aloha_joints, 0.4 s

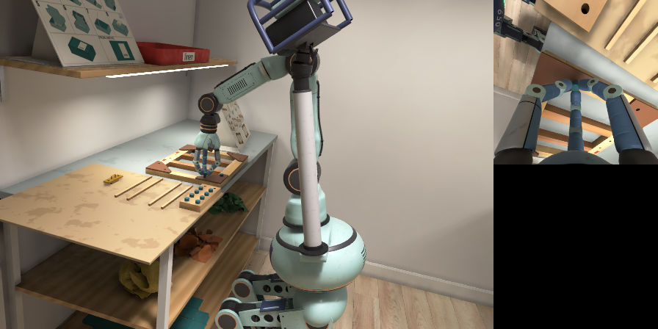R joints 0 -10 124 0 53 1, 332 3 51, 0 0 -100, 100 -2 0, 11, tips 0 -15 147, 12 6 146, -10 6 147. Torso joints 69. Base. Camera -142 1296 534, 23 -92 -31, -95 -27 12
[-0.005, -0.177, 2.164, 0.004, 0.924, 0.020, 0.08, 0.000, -0.015, 0.147, 0.012, 0.006, 0.146, -0.010, 0.006, 0.147, 0.069, 0.000, 0.000, 0.000]

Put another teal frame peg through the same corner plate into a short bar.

[-0.008, -0.164, 2.178, 0.003, 0.896, 0.024, 0.00, 0.000, -0.013, 0.146, 0.008, 0.005, 0.145, -0.006, 0.003, 0.145, 0.069, 0.000, 0.000, 0.000]
